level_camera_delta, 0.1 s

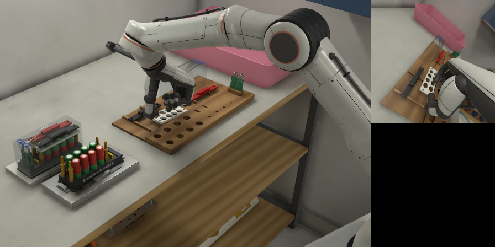R -36 787 1273, -6 100 -7, 63 9 77, 21, tips 23 37 155, 24 96 157, 9 61 106, -14 57 94, -30 55 84. Camera 1604, 2 54 84, 100 -4 0

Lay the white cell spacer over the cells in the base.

R500501499500500500499t500500500i500500500m500500500r500500499l500500500
